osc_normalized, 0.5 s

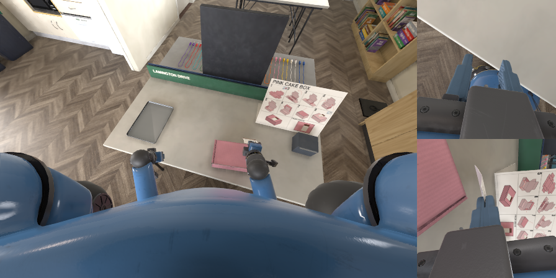R 396 -218 193, 76 -16 -63, 62 -11 78, 0. L 356 280 104, 37 5 -93, 13 -99 0, 40. Base. Head 0 63. Camera 93 0 842, 45 0 -89, 0 -100 0

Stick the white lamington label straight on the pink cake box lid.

[-0.177, 0.440, -0.036, 0.023, 0.015, 0.062, 1.00, 0.000, 0.000, 0.000, 0.000, 0.000, 0.000, 0.15, 0.000, 0.000, 0.000, 0.000, 0.000]
